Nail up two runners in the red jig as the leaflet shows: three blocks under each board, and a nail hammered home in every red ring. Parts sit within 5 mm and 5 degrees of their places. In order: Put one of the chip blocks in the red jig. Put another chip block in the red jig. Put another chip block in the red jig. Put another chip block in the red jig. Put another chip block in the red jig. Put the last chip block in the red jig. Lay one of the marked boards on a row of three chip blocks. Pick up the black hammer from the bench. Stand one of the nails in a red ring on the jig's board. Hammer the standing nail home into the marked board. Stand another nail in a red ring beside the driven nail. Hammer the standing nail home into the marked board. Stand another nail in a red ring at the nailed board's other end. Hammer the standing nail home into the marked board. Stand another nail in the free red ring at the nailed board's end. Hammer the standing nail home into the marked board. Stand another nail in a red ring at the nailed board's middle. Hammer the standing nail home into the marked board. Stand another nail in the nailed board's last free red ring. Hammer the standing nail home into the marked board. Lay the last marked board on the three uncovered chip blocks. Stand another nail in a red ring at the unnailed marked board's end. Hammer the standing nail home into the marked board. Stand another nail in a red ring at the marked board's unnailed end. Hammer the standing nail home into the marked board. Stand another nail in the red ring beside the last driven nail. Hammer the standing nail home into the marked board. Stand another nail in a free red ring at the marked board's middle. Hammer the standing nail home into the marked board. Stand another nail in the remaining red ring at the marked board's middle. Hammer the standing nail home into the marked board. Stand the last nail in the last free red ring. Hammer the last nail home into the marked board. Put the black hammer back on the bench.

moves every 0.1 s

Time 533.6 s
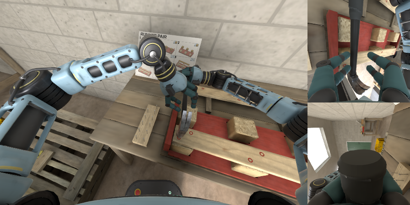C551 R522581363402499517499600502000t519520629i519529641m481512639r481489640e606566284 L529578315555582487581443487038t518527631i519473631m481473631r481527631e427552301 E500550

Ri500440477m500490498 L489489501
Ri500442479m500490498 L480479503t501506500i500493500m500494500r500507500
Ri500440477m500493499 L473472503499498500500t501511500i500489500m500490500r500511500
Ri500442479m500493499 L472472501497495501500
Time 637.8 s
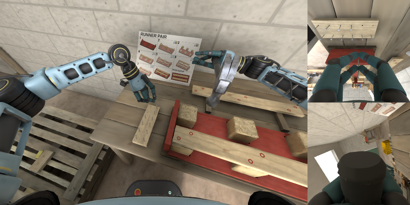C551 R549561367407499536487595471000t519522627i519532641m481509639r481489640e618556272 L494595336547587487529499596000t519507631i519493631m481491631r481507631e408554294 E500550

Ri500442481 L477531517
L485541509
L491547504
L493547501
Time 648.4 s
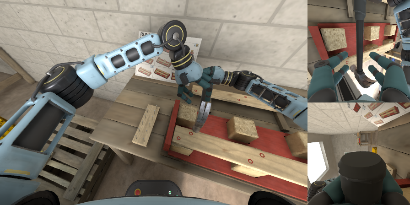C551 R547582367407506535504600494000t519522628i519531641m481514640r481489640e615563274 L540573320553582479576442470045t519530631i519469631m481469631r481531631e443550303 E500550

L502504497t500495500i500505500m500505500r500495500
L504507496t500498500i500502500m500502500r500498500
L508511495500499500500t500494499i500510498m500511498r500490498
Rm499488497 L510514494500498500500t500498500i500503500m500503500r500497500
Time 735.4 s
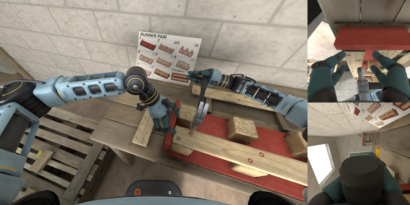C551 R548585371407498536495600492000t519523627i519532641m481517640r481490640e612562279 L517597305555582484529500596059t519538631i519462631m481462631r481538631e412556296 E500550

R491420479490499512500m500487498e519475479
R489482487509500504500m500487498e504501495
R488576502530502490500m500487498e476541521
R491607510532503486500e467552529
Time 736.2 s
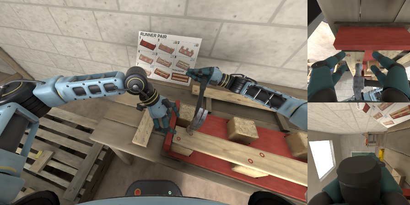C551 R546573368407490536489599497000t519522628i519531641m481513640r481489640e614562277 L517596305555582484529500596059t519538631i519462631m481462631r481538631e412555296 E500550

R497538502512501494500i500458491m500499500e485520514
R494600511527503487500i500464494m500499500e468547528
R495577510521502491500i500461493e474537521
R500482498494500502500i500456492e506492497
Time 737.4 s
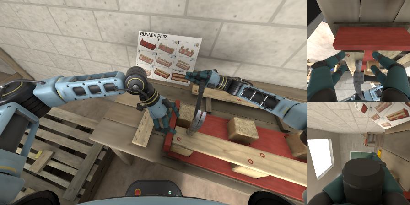C551 R546579368407491536491600501000t519524627i519534641m481519641r481489640e612564278 L517597305555582484529500596059t519538631i519462631m481462631r481538631e412555296 E500550

R499493496500501500500i500449489m500500499e500499501
R494583509523502489500i500457493m500494499e471541525
R494592513526502488500i500455492m500496499e468545527
R497524504506501497500i500452490e492512507
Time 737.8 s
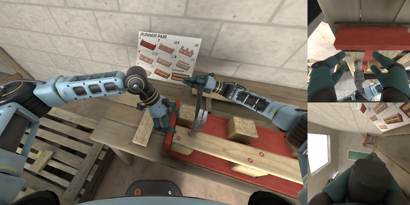C551 R545593371407491535497599516000t519524626i519535641m481512640r481490640e608569281 L517596306555582484529500596059t519538631i519462631m481462631r481538631e412556297 E500550

R503423490477499509500i500449489e524464482
R505389483467498513500i500446487e531449476
R501470493493501502500i500444486e507488497
R494571507520503490500i500451489m500492499e475535522
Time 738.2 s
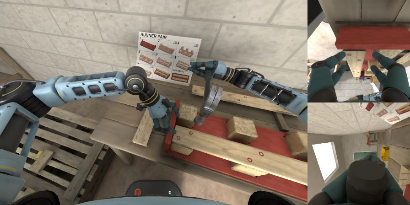C551 R546576369407491536491600500000t519524627i519534641m481513640r481490640e616559277 L517596306555582484529499596059t519538631i519462631m481462631r481538631e413556298 E500550

R494600512527503488500i500449488m500495499e467548528
R497546506512501495500i500447487m500498500e484523514
R502442493482499507500i500444485e518473489
R505383483465498514500i500442483e533448474
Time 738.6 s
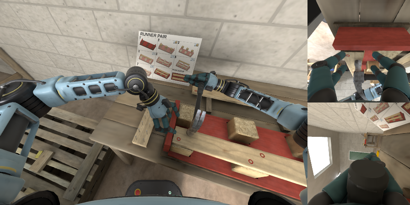C551 R546584369407491536493600506000t519523627i519533641m481514640r481489640e610566279 L517597305555582484529500596059t519538631i519462631m481462631r481538631e412555295 E500550

R502448490486500505500m500502500e514478491
R495556504516502492500i500458492e479529519
R493602512527503487500i500456491m500493499e466549530
R495564509517502492500i500452489m500497499e477531519
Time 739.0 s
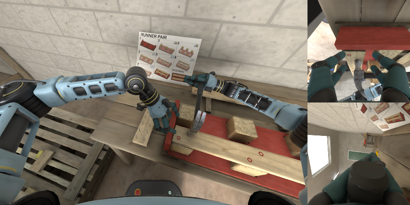C551 R545594371407491536497599516000t519524626i519534641m481511640r481489640e609567281 L517597306555582484529500596059t519538631i519462631m481462631r481538631e412556296 E500550

R501462496488500505500i500449488e513482491
R505384483465498514500i500446486e533448476
R503428487480499508500i500444485e520470487
R497539502512501495500i500451489m500497500e484522514
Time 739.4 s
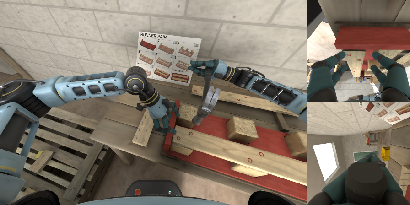C551 R546572369407491536489599496000t519523627i519533641m481513640r481490640e616558277 L517596306555582484529499596059t519538631i519462631m481462631r481538631e412556298 E500550

R493601511527502487500i500457492m500497500e466548530
R495578511521502491500i500453490m500498500e473537521
R500481498494501502500i500450489e506491498
R505391485467498513500i500447488e532449475
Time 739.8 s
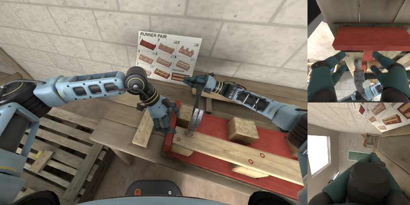C551 R545589370407492536495599509000t519524626i519534641m481511640r481489640e608568280 L517597305555582483529500596059t519538631i519462631m481462631r481538631e412556295 E500550

R504411485475499510500i500445486e526460480
R498518499507501497500i500443484m500496499e491512510
R494595510526502488500i500454490m500495499e467546528
R494588512524502489500i500452489m500497500e469543526
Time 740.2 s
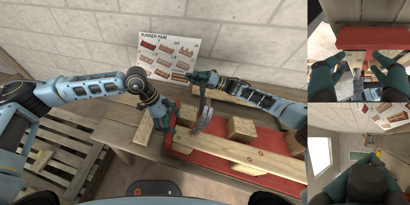C551 R546592372407491535496599514000t519523627i519534641m481512640r481489640e610565281 L517597306555582484529500596059t519538631i519462631m481462631r481538631e413556297 E500550

R498504501500501500500i500449488e499502503
R503406488472499511500i500446486e529455479
R504398484471499512500i500445485e530453477
R499493496499501500500i500442483m500501500e500500502
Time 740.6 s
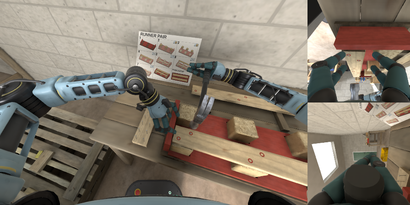C551 R546571369407491536488599495000t519523627i519532641m481517641r481490640e615559277 L517596305555582484529500596059t519538631i519462631m481462631r481538631e412555297 E500550

R494584508523503489500i500453489m500493499e470542525
R495594512526502488500i500451489m500496499e467547527
R498525504506501497500i500448487e491513508
R503424490476499509500i500446486e525465482
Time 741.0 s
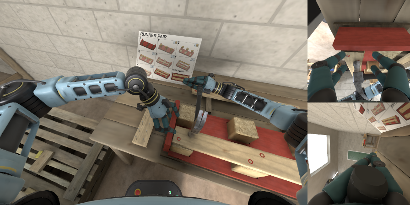C551 R545595371407491535497599516000t519524626i519534641m481511640r481489640e607569281 L517597305555582483529500596059t519538631i519462631m481462631r481538631e412556295 E500550

R505388484467498513500i500442484m500499500e532448476
R500471493493500503500i500440482e507488496
R494571507520502491500m500491499e473536523
R494600512527503488500i500441481m500494499e466549528
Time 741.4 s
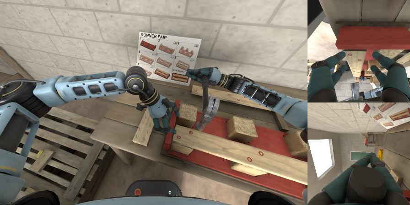C551 R546588372407491535495599511000t519523627i519532641m481511640r481490640e612563281 L517596306555582484529499596059t519538631i519462631m481462631r481538631e413556298 E500550

R496561508m500498500e477531517
R497517500506502497500i500441481e493510506
Re498503502
hold
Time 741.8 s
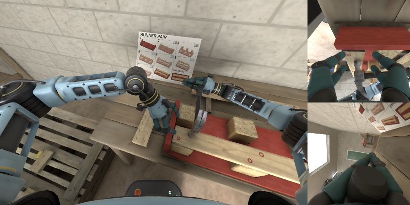C551 R545597372407492535498598517000t519523627i519532641m481510640r481488640e606570283 L517597305555582484529500596059t519538631i519462631m481462631r481538631e412556297 E500550

Rm500501500
Rr500503499
R500495498500502499500r500504499
R504474492484501501500
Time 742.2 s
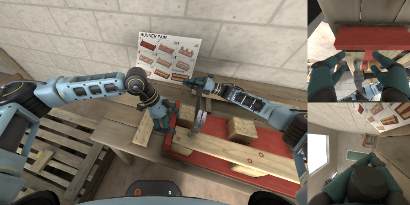C551 R546597372407493536498599515000t519523627i519532641m481511640r481489639e607570282 L517597305555582484529500596059t519538631i519462631m481462631r481538631e412556296 E500550

R506456488472500503500r500504499
R505460488474500503500r500501500
Rm500497499r500499500e509483495
R500492497m500491498
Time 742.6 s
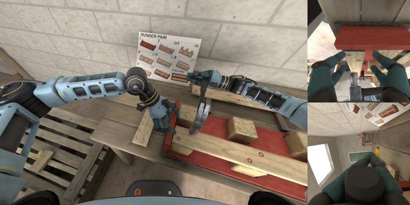C551 R547586369407500537496600491000t519522627i519532641m481517641r481491639e614561278 L517597305555582484529500596059t519538631i519462631m481462631r481538631e412556297 E500550

Rm500492498
Rm500491498
R499487497495500503500m500491499
R501444494491500511500m500488498
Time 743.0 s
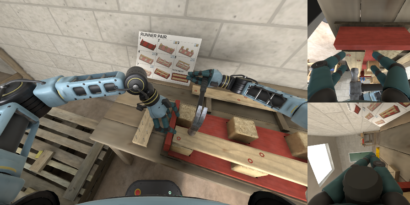C551 R548584369407498537495600492000t519522627i519532641m481516640r481490639e614560277 L517597305555582484529500596059t519538631i519462631m481462631r481538631e412556296 E500550

R502423493491499515500m500489498
R499489500509500506500m500490498e495508506
R494581510530502492500m500491498e468544530
R493609513532503487500m500493499e461553534
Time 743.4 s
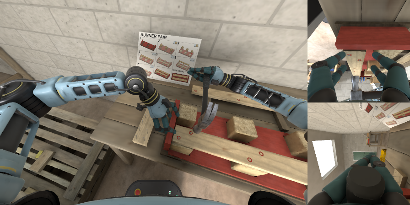C551 R548586371407488535491599511000t519523627i519532641m481508639r481490639e613562279 L517596306555582484529499596059t519538631i519462631m481462631r481538631e413556297 E500550

R494568508m500495499e474534520
R499475496490501503500m500499500e511487493
R504394485467498513500m500504501r500499501e535450473
R504406485472499511500m500505501r500501500e530457476
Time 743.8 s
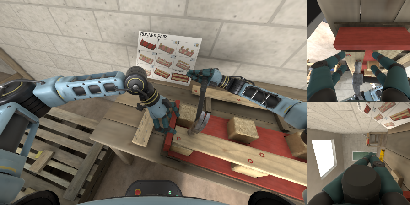C551 R547582370407488535489599506000t519522628i519531641m481511640r481489640e612563278 L517596305555582484529500596059t519538631i519462631m481462631r481538631e412555296 E500550

R499503498501501499500i500446484m500500499e497504504
R494593510525503487500i500456490m500496499e466544529
R494596512526502488500i500454489m500498500e464547530
R496534504509501496500i500450488e487516510
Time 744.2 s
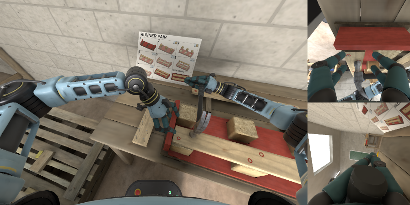C551 R547596371407488535494598518000t519524627i519534641m481511640r481490639e607569282 L517597305555582484529500596059t519538631i519462631m481462631r481538631e412556296 E500550

R501439491481499507500i500447487r500501500e523471484
R506381483465498514500i500444485e538446469
R503437489482499507500i500443484m500501500r500500501e519472485
R496542503511502494500i500442482m500494499e483521516
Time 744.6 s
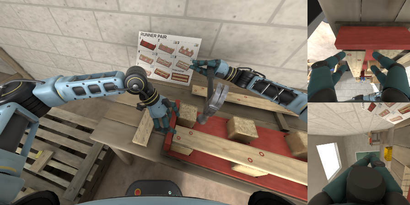C551 R548572369408487536485599497000t519523627i519532641m481514641r481490640e616558277 L517596306555582484529499596059t519538631i519462631m481462631r481538631e413556297 E500550

R493605512528503486500m500496499e462550532
R494584511523503490500i500441481m500498500e467542525
R499502500500501500500m500497499r500499500e500502502
R503413487475499510500r500499500e531459480
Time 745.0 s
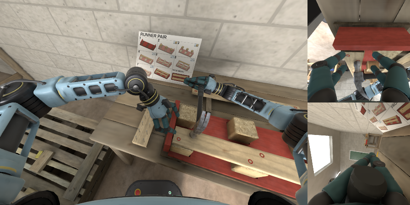C551 R547592371407488535492599513000t519523627i519532641m481511640r481488640e607569282 L517597305555582484529500596059t519538631i519462631m481462631r481538631e412555295 E500550

R505387483468498513500r500499500e536448472
R501467493492500503500r500500499e509486495
R495569508519502491500m500495500e473534523
R493603513529503487500m500497500r500502499e461551532
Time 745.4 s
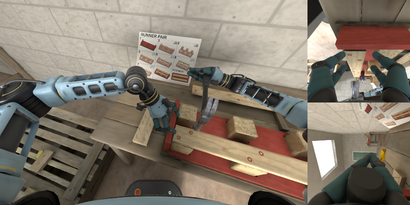C551 R548586372407488535491599510000t519522627i519531641m481513640r481488639e612562280 L517596306555582484529499596059t519538631i519462631m481462631r481538631e413556298 E500550

R495565508518502492500m500497500e474535519
R499475495492500502500r500502500e510488494
R505396485469498512500m500498499e536451473
R505398485471498512500m500501500e531454477
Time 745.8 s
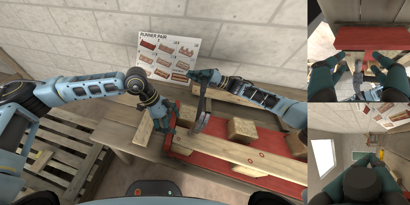C551 R548584370407488535490599506000t519522628i519531641m481515641r481490639e611564279 L517597305555582484529500596059t519538631i519462631m481462631r481538631e412556296 E500550

R499491497498501501500m500499500e501499501
R494586510523503489500i500453488e467542528
R493600513528503487500i500451487m500498500e462549531
R496555506514502493500i500448486e478527517
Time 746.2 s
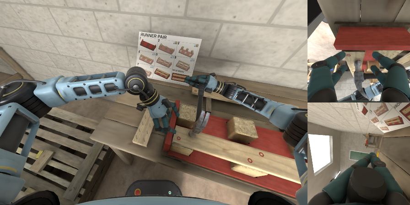C551 R547596372407488535494598519000t519523627i519533641m481514640r481490639e607569282 L517597305555582484529500596059t519538631i519462631m481462631r481538631e412556296 E500550

R500495498487501497500i500445485m500497499r500499500e508489498
R504462494469500499500i500442482m500498500e522466488
R504461494471501499500i500441482m500498499r500501500e519468491
Ri500441481e509482496
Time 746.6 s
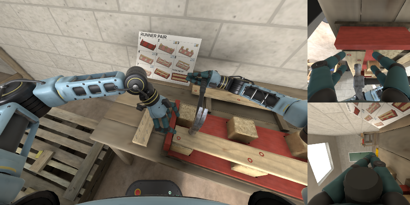C551 R548587372407499537496600493000t519523627i519532641m481517641r481490639e611563281 L517597305555582484529500596059t519538631i519462631m481462631r481538631e412556297 E500550

Ri500441481m500494499
R499498500
Rm500494499
R498488497495499502500
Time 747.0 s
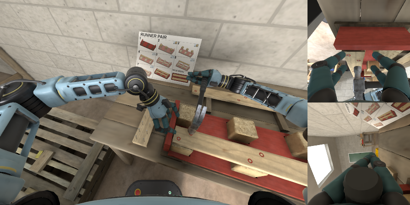C551 R548587372407499537496600493000t519523627i519532641m481517640r481490640e612561279 L517597305555582484529500596059t519538631i519462631m481462631r481538631e412556296 E500550

R497446493491499510500m500492499e508484495
R495416491490499516500m500491499e512479489
R492472498506500509500m500490499e498502504
R490565508527501494500e470540527
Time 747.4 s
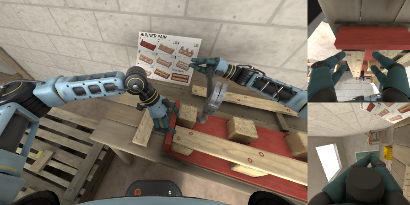C551 R547568370407489536485598492000t519523627i519532641m481514640r481490640e615557277 L517596305555582484529500596059t519538631i519462631m481462631r481538631e412556297 E500550

R491608512533503487500m500488498e458555534
R494578509522503491500m500493499e468540523
R499494498496501501500m500492498e504497498
R504412486472499510500m500500499e534457478
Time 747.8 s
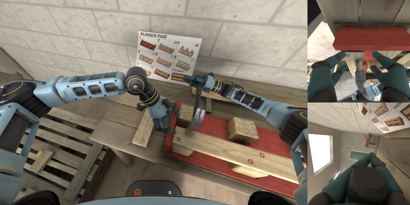C551 R546590373407488535492599513000t519523627i519532641m481504639r481489640e605569283 L517597305555582484529500596059t519538631i519462631m481462631r481538631e412555295 E500550

R506388482466498513500m500504501r500501500e538448471
R501468492490500504500m500502500e509486495
R495569508518502491500m500498500e472534524
R493605514529503487500m500498499e459552533
